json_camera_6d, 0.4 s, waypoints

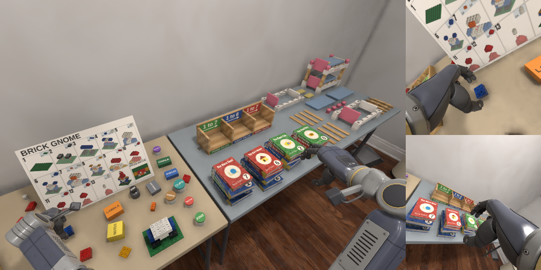R 315 98 573, -6 40 92, -13 -91 39, 59, tips 15 10 124, 24 83 125, 7 84 125, -10 40 66, -21 39 60. L -504 337 709, 0 76 65, 65 50 -58, 57, tips 15 -11 124, 24 -82 125, 6 -83 125, -10 -40 66, -21 -39 60. Base. Camera 760, 0 -76 -65
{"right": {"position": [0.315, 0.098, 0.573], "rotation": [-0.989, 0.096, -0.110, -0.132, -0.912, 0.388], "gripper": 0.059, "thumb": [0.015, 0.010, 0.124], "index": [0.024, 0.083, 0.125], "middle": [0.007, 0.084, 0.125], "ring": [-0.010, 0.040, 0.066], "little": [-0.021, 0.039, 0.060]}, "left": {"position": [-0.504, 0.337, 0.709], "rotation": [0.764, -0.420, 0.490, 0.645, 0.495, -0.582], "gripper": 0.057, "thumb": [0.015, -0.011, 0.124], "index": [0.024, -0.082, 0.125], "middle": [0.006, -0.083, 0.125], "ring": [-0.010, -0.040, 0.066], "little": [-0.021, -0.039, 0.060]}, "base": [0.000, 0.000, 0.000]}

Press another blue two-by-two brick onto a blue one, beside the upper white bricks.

{"right": {"position": [0.316, 0.099, 0.573], "rotation": [-0.989, 0.096, -0.110, -0.132, -0.912, 0.388], "gripper": 0.058, "thumb": [0.015, 0.009, 0.124], "index": [0.024, 0.083, 0.125], "middle": [0.007, 0.084, 0.125], "ring": [-0.010, 0.041, 0.066], "little": [-0.021, 0.039, 0.060]}, "left": {"position": [-0.503, 0.354, 0.724], "rotation": [0.763, -0.421, 0.490, 0.646, 0.496, -0.580], "gripper": 0.024, "thumb": [0.016, -0.027, 0.122], "index": [0.023, -0.072, 0.125], "middle": [0.006, -0.072, 0.123], "ring": [-0.010, -0.041, 0.065], "little": [-0.021, -0.039, 0.058]}, "base": [0.000, 0.001, 0.000]}
